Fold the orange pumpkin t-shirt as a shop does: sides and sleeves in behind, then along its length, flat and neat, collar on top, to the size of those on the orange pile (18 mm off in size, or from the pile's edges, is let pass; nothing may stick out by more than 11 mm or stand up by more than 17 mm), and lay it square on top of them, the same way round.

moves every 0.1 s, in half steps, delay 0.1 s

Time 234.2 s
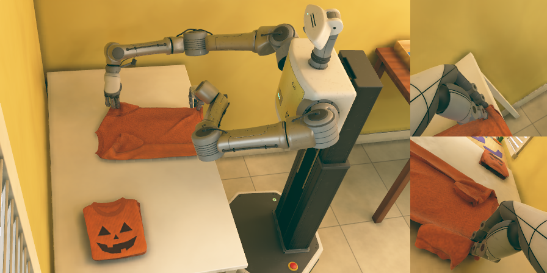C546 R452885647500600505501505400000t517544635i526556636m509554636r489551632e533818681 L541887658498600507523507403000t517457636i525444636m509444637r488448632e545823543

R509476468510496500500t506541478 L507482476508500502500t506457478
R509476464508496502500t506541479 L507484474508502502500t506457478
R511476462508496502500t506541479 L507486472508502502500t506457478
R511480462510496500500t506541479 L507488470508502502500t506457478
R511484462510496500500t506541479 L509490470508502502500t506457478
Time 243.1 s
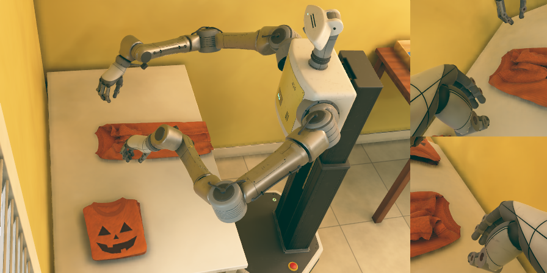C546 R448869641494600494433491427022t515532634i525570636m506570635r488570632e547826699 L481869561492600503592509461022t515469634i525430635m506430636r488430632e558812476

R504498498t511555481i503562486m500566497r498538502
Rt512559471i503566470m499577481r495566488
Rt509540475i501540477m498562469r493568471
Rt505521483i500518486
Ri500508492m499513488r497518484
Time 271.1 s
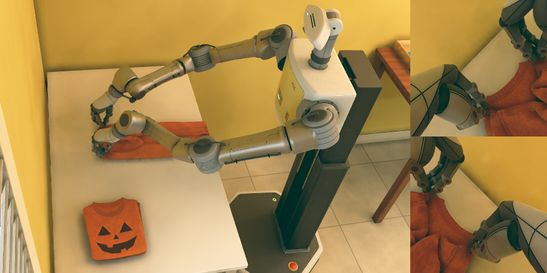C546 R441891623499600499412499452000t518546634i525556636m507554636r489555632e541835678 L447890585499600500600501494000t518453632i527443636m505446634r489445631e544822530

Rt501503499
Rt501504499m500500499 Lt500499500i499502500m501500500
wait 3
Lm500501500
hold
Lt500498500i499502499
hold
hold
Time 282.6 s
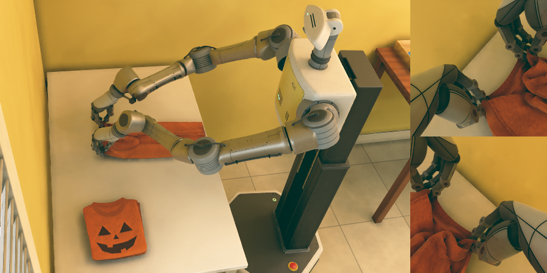C546 R442888623499600499408499460000t518549632i528559635m506557634r489554632e542836677 L448888585499600500599501487000t518451632i529440635m506441635r489446631e544822529

R504478498498498504500t503529484 L508482498t503471484
R504486500t503529484m500490495r500499500 L504486498502500502500t503471484
R504492500500498500500t503528484i490483492m500489495 L504490500t503471484
Rt503528484 Lt503471484
Rt503528484 Lt503471484
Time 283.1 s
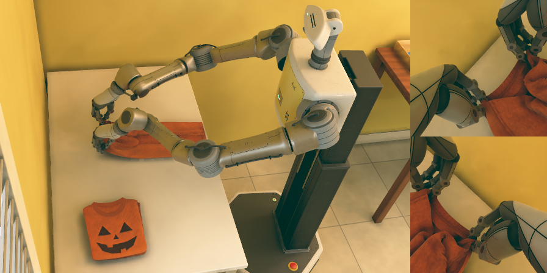C546 R442885623497600498409497459000t519550632i531557635m505557635r489553632e543836679 L449885585497600500599503488000t518451632i529440635m506441635r489446631e544821525

Rt503528484 Lt503471484
Rt503528484 Lt503471484
Rt503529484 Lt503471484
R508488498498500504500t503529484 L508488500500498502500t503471484
R516474499498498506500t503529484 L516476499500498506500t503471484
R530458503496496510500t503529484 L530460501500496510500t503471484
R542442504494496512500t503529484 L542444500501494514500t503471484e506500454
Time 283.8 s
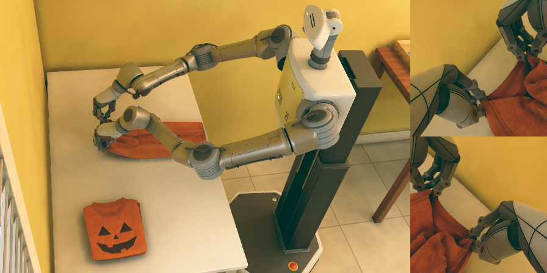C546 R444882623494600498410494458000t519550632i531557635m505557635r489553632e544836681 L450882585494600500599506489000t518451632i529440635m506441635r489446631e544821523

R550436504493496514500t503529484r500499500 L552438504501494516500t503471484e508500452
R554438506493496516500t503529484 L556440504503494518500t503471484e510504456
R554446508493496516500t503529484i490482492 L554448506503496516500t503471484
R554454508493498514500t503529484 L552456506501496516500t503471484
R546464506492498510500t503528484i492479491 L544464504500496512500t503471484
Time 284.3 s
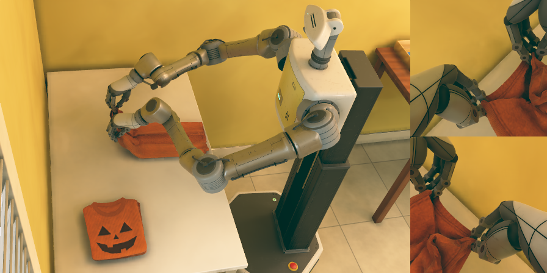C546 R456866625480598491413478456000t519550632i525561636m505557635r489552632e554839695 L463867587479598501598521495000t518451632i529440635m506441635r489446631e547823510

R536474505494498508500t503529483i500474488 L536474503500498510500t503471484
R522484501t503529484i500473488 L522486501t503471484
R512494500498500502500t503529483 L510494500t503471484
Rt503529484 Lt503471484
Rt503529484 Lt503471484
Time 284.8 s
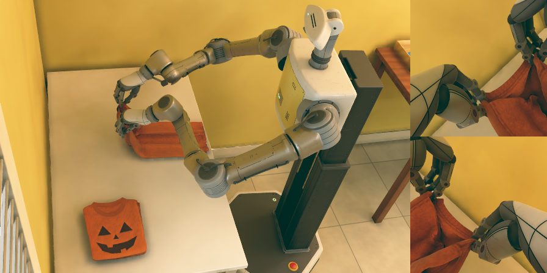C546 R462862626475596487415472456000t519550632i525561636m505556635r489552632e561841700 L468862588473596501596527496000t518451632i529440635m506441635r489446631e549825507

Rt503529484 Lt503471484
Rt503529484 Lt503471484
Rt503529484 Lt503471484
Rt503529484 L502500498t503471484
Rt503529484 Lt503471484
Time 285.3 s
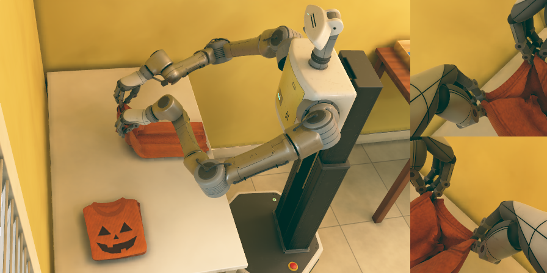C546 R462862626475596487415472456000t519550632i525561636m505556635r489552632e561841701 L468862588473596501596527496000t518451632i529440635m506441635r489446631e549824507

Rt503529484 L502498498t503471484
Rt503529484 Lt503471484
Rt503529484 Lt503471484
Rt503529484 Lt503471484
Rt503529484 Lt503471484
Rt503529484 Lt503471484
Rt503529484 Lt503471484
Rt503529484 Lt503471484 B496500500
Rt503529484 Lt503471484 B485500500
Rt503529484 Lt503471484 B472500500
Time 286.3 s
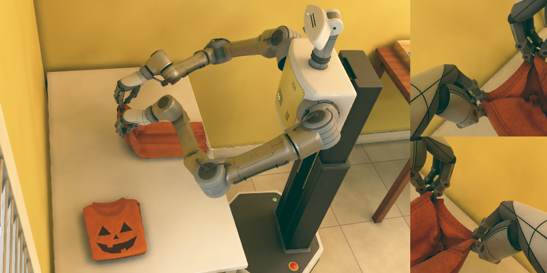C546 R463863626475596487415472456000t519550632i525561636m505556635r489552632e561841701 L469863588473596501596527496000t518451632i529440635m506441635r489446631e549825507

Rt503529484 Lt503471484 B459500500
Rt503529484 Lt503471484 B449501500
Rt503529484 L506496500500500502500t503471484 B441501500
Rt503529484 Lt503471484 B437501501
Rt503529484 Lt503471484 B436500501
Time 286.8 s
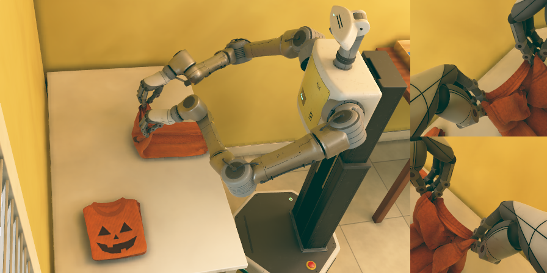C546 R489862629475596487415472456000t519550632i525561636m505556635r489552632e584841704 L494862591472596501596528496000t518451632i529440635m506441635r489446631e571825510

Rt503529484 Lt503471484 B437500500
Rt503529484 Lt503471484 B441500500
Rt503529484 Lt503471484 B450501500
Rt503529484 Lt503471484 B460501500
Rt503529484 Lt503471484 B472500500
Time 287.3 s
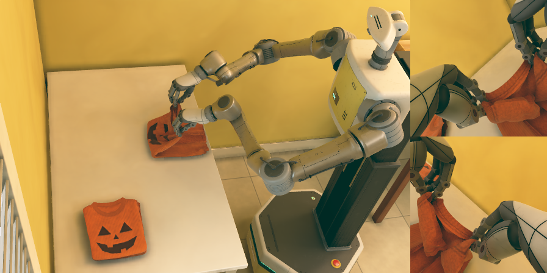C546 R519862633475596487415472456000t519550632i525561636m505556635r489552632e614841707 L525862595472596501596528496000t518451632i529440635m506441635r489446631e603825514

Rt503529484 Lt503471484 B485500500
Rt503529484 Lt503471484
Rt503529484 Lt503471484
Rt503529484 Lt503471484
Rt503529484 Lt503471484
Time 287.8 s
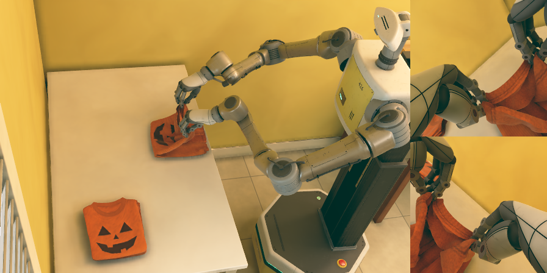C546 R523863633475596487415472456000t519550632i525561636m505556635r489552632e622841708 L529863595473596501596527496000t518451632i529440635m506441635r489446631e610825515

Rt503529484 Lt503471484
Rt503529484 Lt503471484
Rt503529484 Lt503471484
Rt503529484 Lt503471484
Rt503529484 Lt503471484
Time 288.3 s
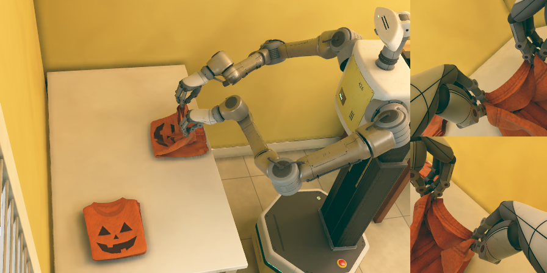C546 R524862634475596487415472456000t519550632i525561636m505556635r489552632e622841708 L530862595472596501596528496000t518451632i529440635m506441635r489446631e610825515

Rt503529484 Lt503471484
Rt503529484 Lt503471484
R498492498t503529484 L498490496t503471484
R488482496500500502500t503529484 L488482494500500502500t503471484
R476472493t503529484 L478474491500500504500t503471484
R466466491498500504500t503529484 L467466487500500504500t503471484
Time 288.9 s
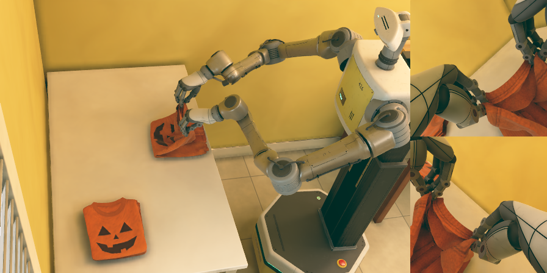C546 R522861633475596487415471456000t519550632i525561636m505556635r489552632e621840708 L528861595472596501596528496000t518451632i529440635m506441635r489446631e610824515

R460468490t503529484 L459466484502500504500t503471484
R456474488t503529484 L455472484502500504500t503471484
R451480484500500502500t503529484 L453480482t503471484e486476509
R447482480t503529484 L449482480500500502500t503471484
R449486480t503529484 L449484478t503471484
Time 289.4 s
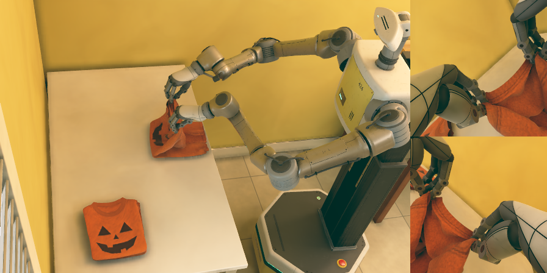C546 R511854631473595486415470456000t519550632i525561636m505556635r489552632e612836703 L517854592470595502595530496000t518451632i529440635m506441635r489446631e607818516

R451488480t503529484 L451490480t503471484
R457502482t503529484 L455500480t503471484
R461516483t503529484 L461516481t503471484
R471532487t503529484 L473534485t503471484
R484544493t503529484 L486546491t503471484e503516518
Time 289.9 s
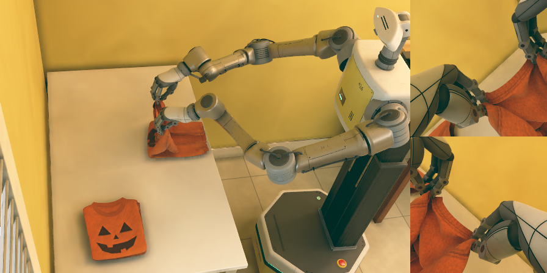C546 R498854626473595486416470456000t519550632i525561636m505556635r489552632e604832693 L504854587470595501595530496000t518451632i529440635m506441635r489446631e605815519

R496548494t503529484 L496550494t503471484
R504546498t503529484 L504544498t503471484
R508538500t503529484 L508538500t503471484
R508528500t503529484 L508528500t503471484
R506514500t503529484 L506516498t503471484
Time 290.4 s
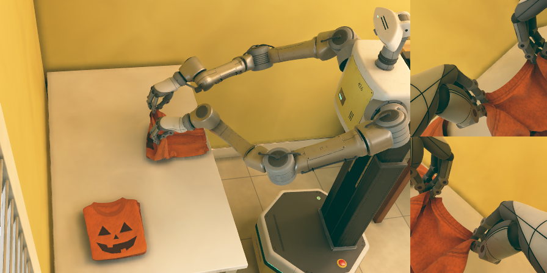C546 R496866625473595486416469456000t519550632i525561636m505556635r489552632e605837689 L502866586469595502595531496000t518451632i529440635m506441635r489446631e607821522

Rt503529484 L504504498t503471484
Rt503529484 Lt503471484
Rt503529484 Lt503471484
Rt503529484 Lt503471484
Rt503529484 Lt503471484
Rt503529484 L502492500500502500500t503471484
R502496500500498500500t503529484 L502482500500504500500t503471484
R502494500500496500500t503529484 L500468504500508500500t503471484
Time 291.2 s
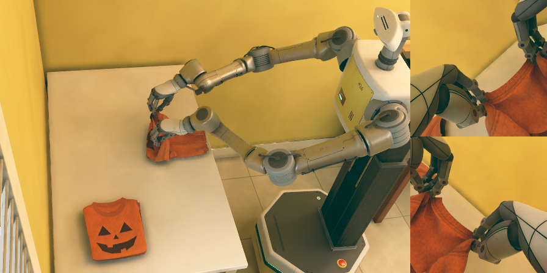C546 R496869625473595486416469456000t519550632i525561636m505556635r489552632e606838689 L502868586469595502595531496000t518451632i529440635m506441635r489446631e607822522

R500490502500496500500t503529484 L496456508500512500500t503471484
R500488502500496500500t503529484 L495454514500516500500t503471484e486464497
R500488502500496500500t503529484 L495458518500518500500t503471484
R500486500500494500500t503529484 L491462522500522500500t503471484
R500486500498494500500t503529484 L489468524500524500500t503471484
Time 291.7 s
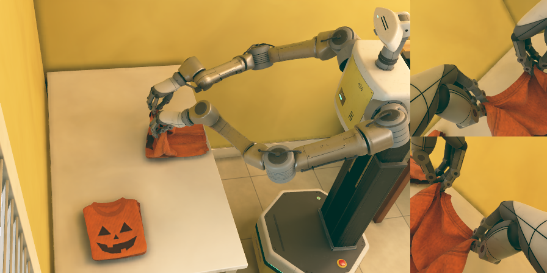C546 R495867626473595485417469453000t519550632i525561636m505556635r489552632e605836691 L501859589470595505594531484000t518451632i529440635m506441635r489446631e604815520

R502488502500496500500t503529484 L491476522500522502500t503471484
R502492500500496500500t503529484 L495484520502518502500t503471484
R502492498t503529484 L496490512502510500500t503471484
Rt503529484 Lt503471484
Rt503529484 Lt503471484
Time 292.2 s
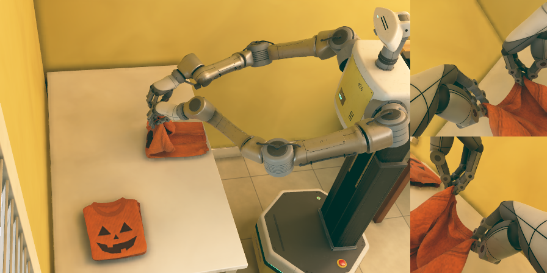C546 R495865626474595484419469450000t519550632i525561636m505556635r489552632e604833692 L498854595471595510590531469000t518451632i529440635m506441635r489446631e602809522

Rt503529484 Lt503471484
Rt503529484 L504498498t503471484
Rt503529484 Lt503471484
Rt503529484 Lt503471484
R502494498t503529484 L502496498t503471484
R498484498t503529484 L496496496t503471484
R492474498t503529484 L490494496t503471484
R486464497500498500500t503529484 L484494495t503471484
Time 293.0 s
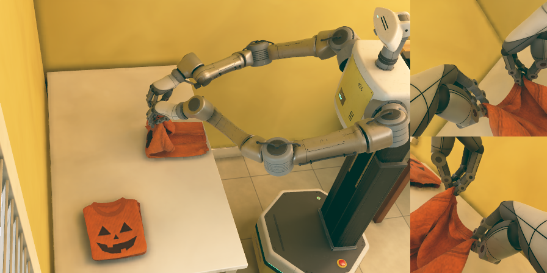C546 R495864626474595483419469450000t519550632i525561636m505556635r489552632e604832692 L497853595471595510590531469000t518451632i529440635m506441635r489446631e602809523

R480460497500496502500t503529484 L478494495t503471484
R478464497t503529484 L476496493500498500500t503471484
R476474497502498500500t503529484 L476494493t503471484
R474482495t503529484 L476496495500498502500t503471484
R470492493t503529484 L476496495500498502500t503471484
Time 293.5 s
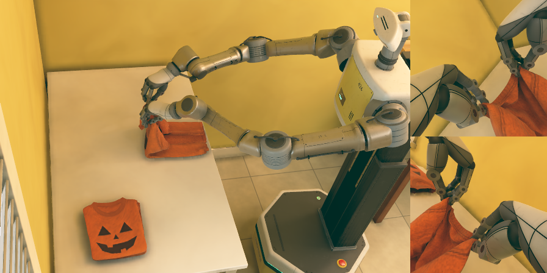C546 R489856626474595483420469448000t519550632i525561636m505556635r489552632e599826690 L490853594471595510590531469000t518451632i529440635m506441635r489446631e600806529

R468496493t503529484 L474500493500496500500t503471484
R468496493t503529484 L474500495500496500500t503471484
R468498495500500502500t503529484 L478502495t503471484
R472500493t503529484 L482502495498496502500t503471484
R478500493t503529484 L488500494t503471484
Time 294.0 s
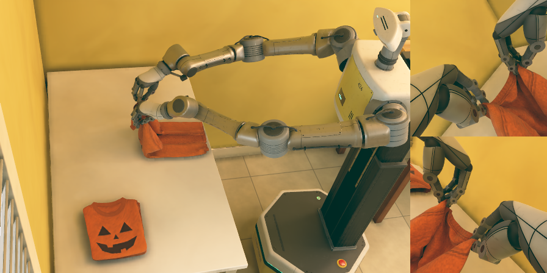C546 R479855625474595483421469448000t519550632i525561636m505556635r489552632e593820682 L483854593471595510591530471000t518451632i529440635m506441635r489446631e599804540

R486500497t503529484 L494500496t503471484
Rt503529484 Lt503471484
Rt503529484 Lt503471484
Rt503529484 Lt503471484
Rt503529484 Lt503471484
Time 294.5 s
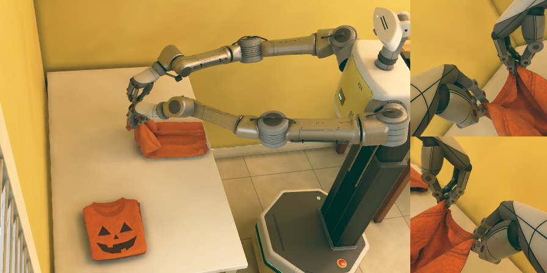C546 R475856624474595483421469448000t519550632i525561636m505556635r489552632e591818678 L479854593470595508591531473000t518451632i529440635m506441635r489446631e599803548

R504496498t503529484 Lt503471484
Rt503529484 Lt503471484
Rt503529484 Lt503471484
Rt503529484 Lt503471484
Rt503529484 Lt503471484
R508506500t503529484 L514506497502498500500t503471484
R512516502t503529484 L522520497502498502500t503471484
R522526505498500502500t503529484 L532530497502496504500t503471484
R532526507496500504500t503529484 L542534498502494504500t503471484e512538452
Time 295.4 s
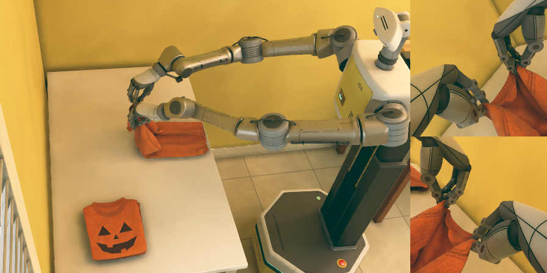C546 R476858624474595483421469448000t519550632i525561636m505556635r489552632e591819678 L480856593470595509591531474000t518451632i529440635m506441635r489446631e600805546

R548526510496500504500t503529484 L554530502502494504500t503471484
R556522510496502506500t503529484 L562524504502492506500t503471484
R560518512496504506500t503529484 L564518504502492506500t503471484
R560512510496504506500t503529484e545544538 L562514502502492508500t503471484
R560510508494504506500t503529484e545542534 L562512502502492508500t503471484
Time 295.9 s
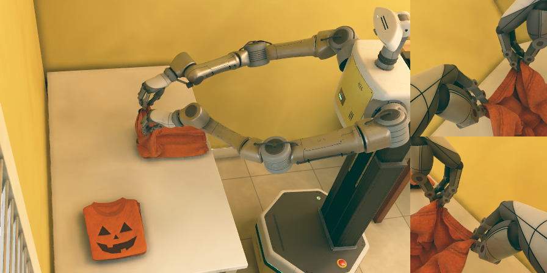C546 R487864627469593481421464450000t519550632i525561636m505556635r489552632e602832689 L493864594464593508591536481000t518451632i529440635m506441635r489446631e604817530

R560508508494504506500t503529484 L562510502502492508500t503471484
R560508508494506508500t503529484 L562510502502492508500t503471484
R560510508494506508500t503529484 L560512502500492510500t503471484
R558514506494504508500t503529484 L560514500500492510500t503471484e527540485
R558516508496504510500t503529484 L560516500500492510500t503471484e527538485
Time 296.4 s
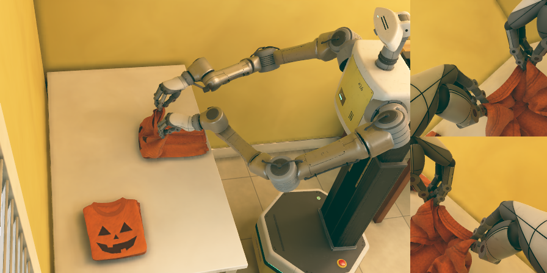C546 R503866630462590478422456456000t519550632i525561636m505556635r489552632e616845697 L508866594456590506589544488000t518451632i529440635m506441635r489446631e612830521

R556518508496504510500t503529484 L558520500500492510500t503471484e530540489
R556522508494502510500t503529484 L558524500500492510500t503471484e532542493
R556522508494502510500t503529484 L558524502500494512500t503471484e534540495
R556524510494502510500t503529484 L556524502500496512500t503471484e534538495
R550524508494500510500t503529484 L552524504500498510500t503471484e532536497
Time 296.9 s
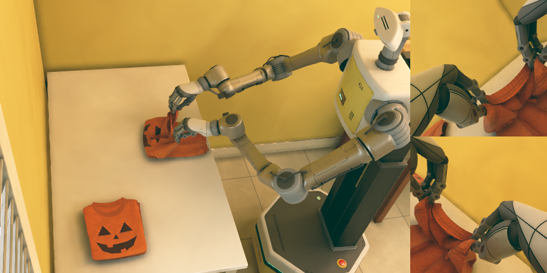C546 R517871632453585475425447460000t519550632i525561636m505556635r489552632e634857699 L523871594447585504584553495000t518451632i529440635m506441635r489446631e620841517

R544524506494500508500t503529484 L546526502500498510500t503471484e528532499
R534520505496500506500t503529484 L534522503500498508500t503471484e520524501
R524516503498500506500t503529484 L526516501502498506500t503471484e514516501
R514508501t503529484 L514506501t503471484e508508502
Rt503529484 Lt503471484
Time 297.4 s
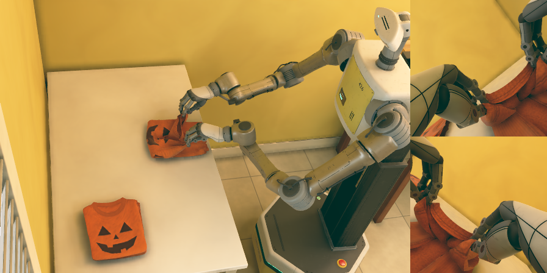C546 R527877634447580472429440463000t519550632i525561636m505556635r489552632e648864698 L533877596440580503580560497000t518451632i529440635m506441635r489446631e627848516

Rt503529484 L502498498t503471484
Rt503529484 Lt503471484
Rt503529484 Lt503471484
Rt503529484 Lt503471484
Rt503529484 Lt503471484
Rt503529484 Lt503471484
Rt503529484 Lt503471484
Rt503529484 Lt503471484
Rt503529484 Lt503471484
Rt503529484 Lt503471484
Rt503529484 Lt503471484
Rt503529484 Lt503471484
Rt503529484 Lt503471484
Rt503529484 Lt503471484
Rt503529484 Lt503471484
Rt503529484 Lt503471484
Rt503529484 Lt503471484
Rt503529484 Lt503471484
Rt503529484 Lt503471484
Rt503529484 Lt503471484
Rt503529484 Lt503471484
Rt503529484 Lt503471484
Rt503529484 Lt503471484
Rt503529484 Lt503471484
Rt503529484 Lt503471484
Rt503529484 Lt503471484
Rt503529484 Lt503471484
Rt503529484 Lt503471484
Rt503529484 Lt503471484
Rt503529484 Lt503471484
Rt503529484 Lt503471484
Rt503529484 Lt503471484
Rt503529484 Lt503471484
Rt503529484 Lt503471484
Rt503529484 Lt503471484
Rt503529484 Lt503471484
R504498500t503529484 L504498500t503471484
R510502500498500502500t503529484 L510502500498500502500t503471484
R518508501496500504500t503529484 L520508501498500506500t503471484
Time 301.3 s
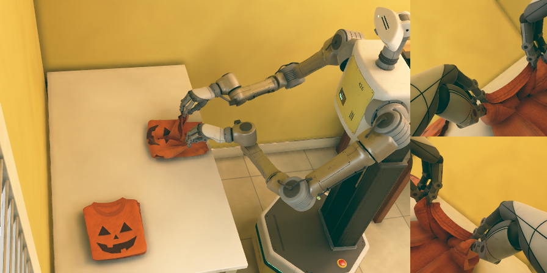C546 R527878634447580472429440463000t519550632i525561636m505556635r489552632e648865698 L534878596440580503580560497000t518451632i529440635m506441635r489446631e627848516

R528516505496500508500t503529484 L528516503500500510500t503471484
R534520507494500510500t503529484 L534522503500500512500t503471484
R536524507494500510500t503529484 L536526503500500512500t503471484
R534526507494500510500t503529484 L534526501500500510500t503471484
R530526505494500510500t503529484 L528526501500500510500t503471484
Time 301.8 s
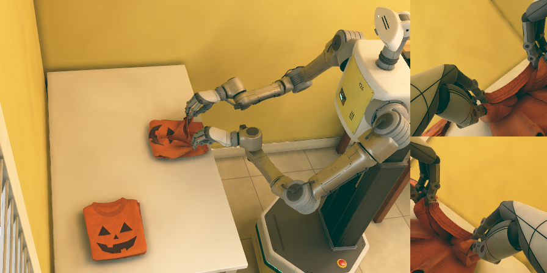C546 R534882636442575469433434465000t519550632i525561636m505556635r489552632e659869696 L541882597433575503575567497000t518451632i529440635m506441635r489446631e633853516

R524524505496500508500t503529484 L524524501500500510500t503471484e512510502
R518520503498500506500t503529484 L518518501t503471484
R514514503498500504500t503529484 L514514499500500504500t503471484
Rt503529484 Lt503471484
Rt503529484 Lt503471484
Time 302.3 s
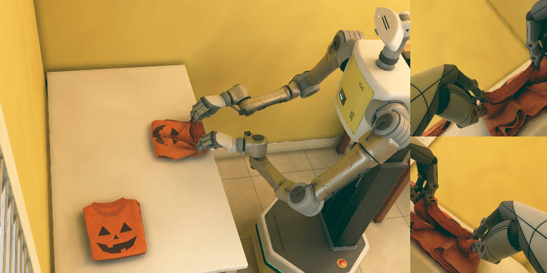C546 R539888637437570467438429468000t519550632i526561636m505556635r489552632e667872693 L546888597428570503570572497000t519451632i529440635m506441635r489446631e636857516

R502498498t503529484 L502498500t503471484
Rt503529484 Lt503471484
Rt503529484 Lt503471484
Rt503529484 Lt503471484
Rt503529484 Lt503471484
R502500500498500502500t503529484 L502500500500500502500t503471484
R504502504496500506500t503529484 L502502502500500506500t503471484
R504504508496500508500t503529484 L504504504500502510500t503471484
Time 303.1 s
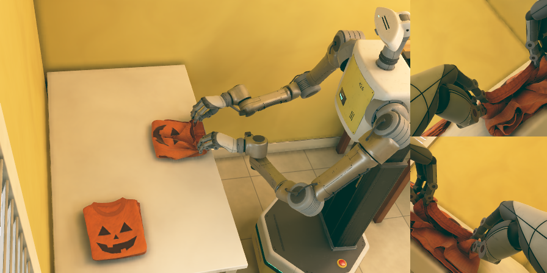C546 R539888637436569466438428468000t519550632i526561636m505556635r489552632e668872693 L546888597428569503569572497000t519451632i529440635m506441635r489446631e637857517

R504504508496500510500t503529484 L504504506502502510500t503471484
R504504506496500508500t503529484 L504504504502500508500t503471484
Rt503529484 Lt503471484
Rt503529484 Lt503471484
Rt503529484 Lt503471484
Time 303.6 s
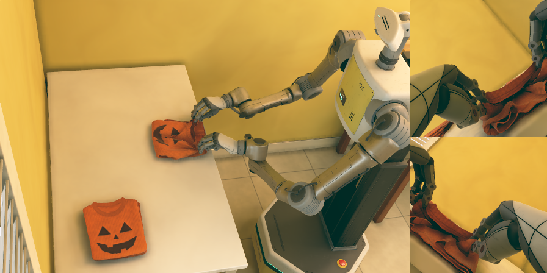C546 R540890639432564464443423470000t519550632i526561636m505556635r489552632e670873692 L546889599423564504564577497000t519451632i529440635m506441635r489446631e637858518

Rt503529484 Lt503471484
Rt503529484 Lt503471484
Rt503529484 Lt503471484
Rt502523488i496480491m501493496r500503500 Lt502477488i493516493m500508496r500498500
Rt499504497i498494496m501503499r500508500 Lt499496497i495505498m500499499r500491500
Rt497486502i499506499m501512500r500513500 Lt497514502i498494500m500491500r500485501
Rt497480502i499509499m501514500r500517501 Lt497518502i499491500m500489500r500490500
Rt496478503i499510500m501513501r500512500 Lt497519502i499490500m500489500r500491500
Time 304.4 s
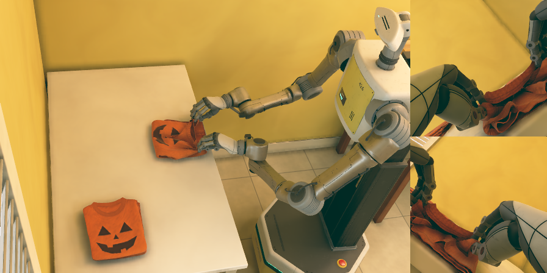C546 R540890639432564464443423470003t518544632i525564635m506563635r489562631e670873692 L546889599424564504564577497005t517457633i525437635m506436635r489435632e637858518

Rt498490501i500506500m500505500 Lt498510501m500495500
Rt500498500i500501500m500501500 Lt500503500i500498500
Rm500499500 Lt500499500i500501500m500501500
Li500499500m500499500
Lt500495499i500501500m500500501r500504500
Lt501490498i500503499m500501500
Lt501486496i499507498m500503499
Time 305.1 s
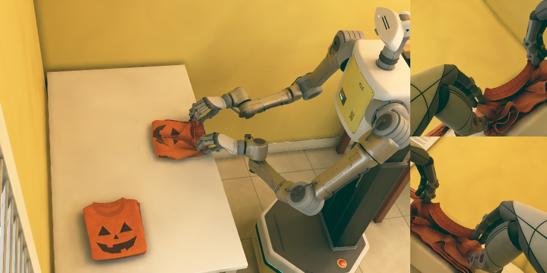C546 R540890639432564464443423470024t515530634i525570635m507571635r489571631e670873692 L546889599424564504564577497025t515469634i525429635m507428635r489429632e637858518

Lt501489498
Lt500496499i500502500r500501500
Lt499502501i500499501
Lt498504501r500502500
Lt498505502i500498501m500500501
Lt499505502
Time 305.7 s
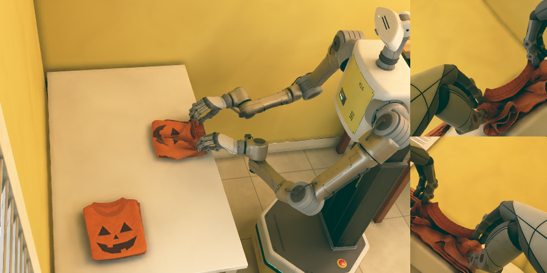C546 R540890639432564464443423470024t515530634i525570635m507571635r489571631e670873692 L546889599424564504564577497011t517459632i524433634m506431634r489434632e637858518

Lr500501500
Lm500501500r500502500
hold
hold
Lt500501500
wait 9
R516488501504498496500t499496500i500504500m500504500r500504500 L516490503500502494500t500501500i501499500m500499500r500499500
R530478505508496490500 L530480507498506488500t499504500i501496500m500497500r500494500
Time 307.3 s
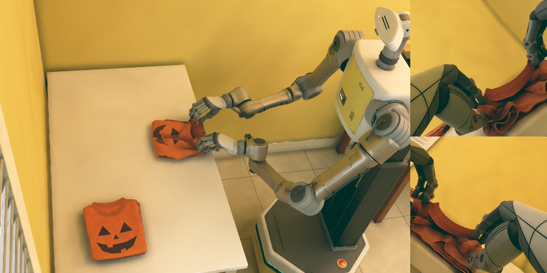C546 R540890639432564464443424470024t515530634i525571635m507571635r489571631e670873692 L546889599424565504565576497016t516464634i524432635m506432635r489437631e637858518

R530470503509492486500 L528472509497508484500t499508500i500494500m500494500r500490500
R520468499509492484500 L518468509497508482500t499508500i500494500r500490500
R510462496509492482500r500501500 L506462510499506480500e480480489
R506460494509492482500 L502458510499506480500
R504470494508494490500 L502470508497506486500
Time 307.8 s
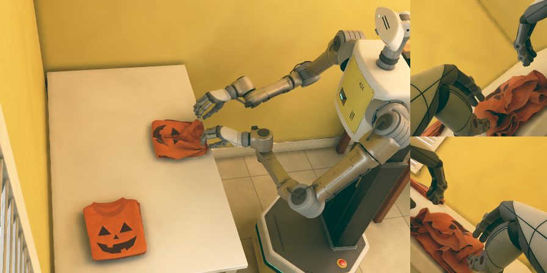C546 R546882640445576466435435460032t515526634i525574635m507575635r489575631e668866705 L551882602436576507576565492031t515473634i525425635m507426635r489425631e637856514

hold
R504496498 L502498498500500500500
hold
L502498498
hold
hold
